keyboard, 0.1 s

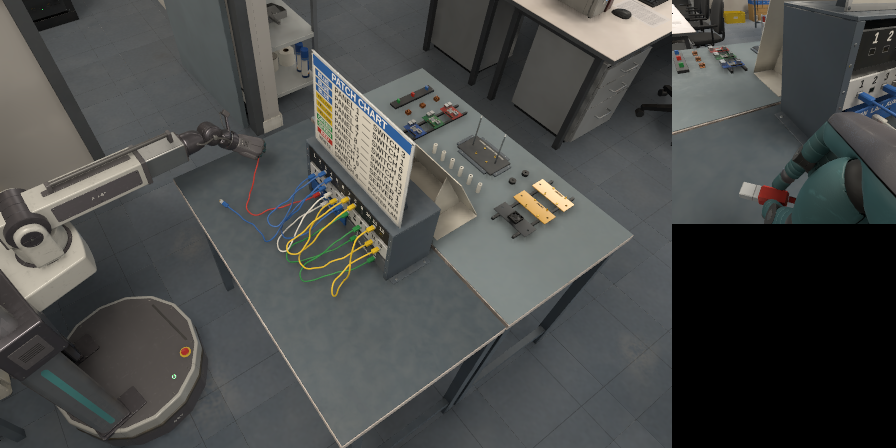R -276 1260 1279, 14 82 56, 97 1 -25, 0, tips 16 36 121, 18 60 122, 7 32 70, -8 29 64, -17 31 56. Base. Camera 1400, 0 80 59, 100 0 0

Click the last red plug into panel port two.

> d9 r14 s20 k1 e4 thumb 1 3 -2 index 1 -3 -2
